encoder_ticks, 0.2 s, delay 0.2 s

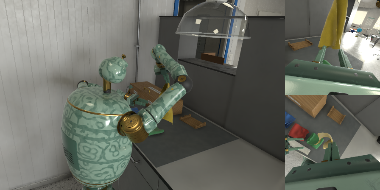R joints 131 13 -79 82 -136 133 -18, 502 -38 1298, 46 -5 -89, 54 -78 32, 2. L joints 83 70 -88 132 -2 3 -101, 448 100 1111, 43 -90 -9, -90 -43 -1, 41. Torso joints 315. Base. Camera -451 -833 1644, 64 69 -34, 74 -67 5
3538,2192,1148,2979,495,3566,1840,2,2995,2848,1050,3547,2020,2081,894,41,315,0,0,2048

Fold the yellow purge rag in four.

3538,2192,1148,2979,495,3566,1841,3,2995,2798,1046,3542,2027,2029,910,38,315,0,0,2048
